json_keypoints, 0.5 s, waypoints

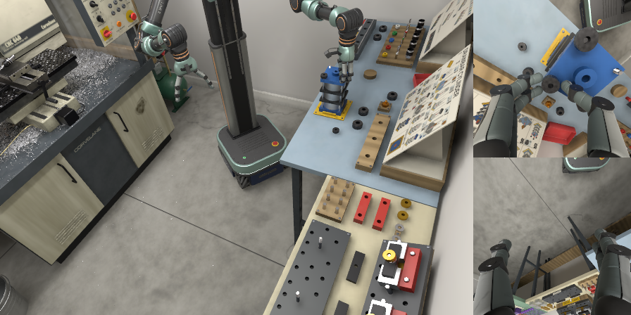R 438 -362 1097, 12 2 -99, 0 100 2, 126, tips 0 -75 146, 12 74 147, -12 74 147. L 651 207 1048, -1 0 -100, -94 35 1, 28, tips 0 23 145, 12 -22 147, -12 -22 147. Base. Camera 1538 -546 1866, -65 18 -74, 41 90 -15
{"right": {"points": [424.1, -364.8, 1216.0, 438.2, -435.0, 1095.2, 437.8, -288.9, 1098.6], "thumb": [0.0, -74.9, 145.6], "index": [11.5, 73.6, 146.7], "middle": [-11.5, 73.6, 146.7]}, "left": {"points": [651.6, 206.8, 1167.8, 628.4, 215.3, 1048.0, 673.3, 198.4, 1047.7], "thumb": [0.0, 22.9, 145.5], "index": [11.5, -22.3, 146.6], "middle": [-11.5, -22.2, 146.8]}, "base": [0.0, 0.0, 0.000]}

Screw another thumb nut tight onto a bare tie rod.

{"right": {"points": [423.9, -364.0, 1216.0, 438.2, -435.0, 1095.6, 437.9, -288.9, 1098.1]}, "left": {"points": [651.2, 204.6, 1167.9, 633.5, 188.6, 1048.0, 667.5, 221.0, 1047.8], "thumb": [0.0, 22.4, 145.4], "index": [11.5, -21.8, 146.5], "middle": [-11.5, -21.9, 146.7]}, "base": [-0.4, -0.4, 0.000]}
